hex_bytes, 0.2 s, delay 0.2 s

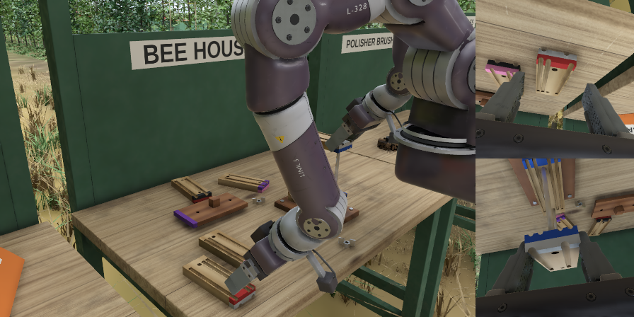R 252 302 950, -45 77 46, -73 -1 -68, 57. L 23 445 612, -44 79 43, -69 0 -72, 75. Base. Camera 514, 0 34 94, 100 0 0

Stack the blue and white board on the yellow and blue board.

81F7F980F8008008007ED800800800800800800335800800800
